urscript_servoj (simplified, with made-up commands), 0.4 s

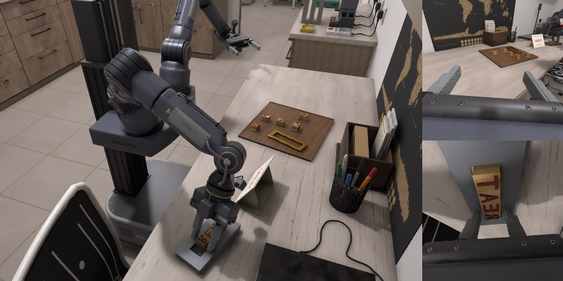R joints 39 40 18 75 -64 69 -68, 465 -568 788, -16 -44 -88, 94 -34 0, 42. L joints 92 30 23 101 53 90 32, 326 445 887, 71 -70 -7, -70 -71 -5, 110. Torso joints 389. Base. Camera 643 -1006 1450, -27 75 -60, 95 32 -1
right: servoj([0.6750, 0.7033, 0.3065, 1.3045, -1.1119, 1.2053, -1.1827])
right: rq_move(158)
left: servoj([1.6112, 0.5196, 0.4083, 1.7570, 0.9196, 1.5747, 0.5642])
left: rq_move(0)
set_torso([0.389])
set_base([0.000, 0.000, 0.0000])

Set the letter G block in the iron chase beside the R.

right: servoj([0.6518, 0.6559, 0.3215, 1.3084, -1.0569, 1.2652, -1.1687])
set_base([0.000, 0.000, -0.0001])
